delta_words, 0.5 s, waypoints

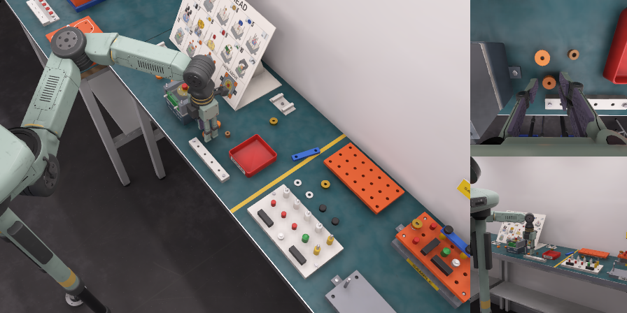R -117 1112 844, -1 100 -1, 60 0 -80, 38. Base. Camera 1144, -2 83 56, 100 3 0

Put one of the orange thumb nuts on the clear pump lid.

R down 10 near 1 tipaway 0 B500500500
